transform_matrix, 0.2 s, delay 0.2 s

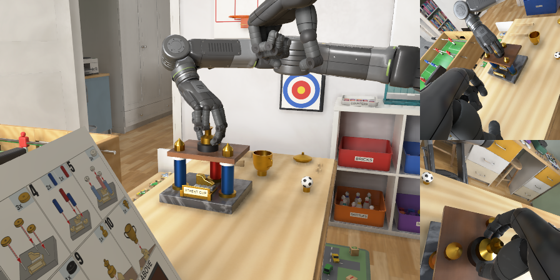R 560 -295 900, 0 0 -100, -64 77 0, 39, tips 15 19 124, 24 74 125, 7 74 125, -10 40 66, -22 40 59. L 449 24 1079, -12 -6 -99, -50 87 0, 28, tips 16 -17 107, 16 -76 108, 6 -44 74, -10 -40 66, -21 -39 60. Base. Camera 596 604 1125, -4 -97 -25, -100 5 0
right matrix: -0.771 -0.636 -0.004 0.560 -0.636 0.771 -0.004 -0.295 0.006 -0.001 -1.000 0.900; gripper: 0.039; thumb: 0.015 0.019 0.124; index: 0.024 0.074 0.125; middle: 0.007 0.074 0.125; ring: -0.010 0.040 0.066; little: -0.022 0.040 0.059
left matrix: -0.859 -0.498 -0.120 0.449 -0.494 0.867 -0.064 0.024 0.136 0.004 -0.991 1.079; gripper: 0.028; thumb: 0.016 -0.017 0.107; index: 0.016 -0.076 0.108; middle: 0.006 -0.044 0.074; ring: -0.010 -0.040 0.066; little: -0.021 -0.039 0.060
base: 0.000 0.000 0.000

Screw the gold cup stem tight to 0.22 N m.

right matrix: -0.805 -0.593 0.002 0.560 -0.593 0.805 0.004 -0.295 -0.004 0.002 -1.000 0.901; gripper: 0.025; thumb: 0.015 0.025 0.125; index: 0.024 0.066 0.125; middle: 0.007 0.067 0.125
left gripper: 0.027
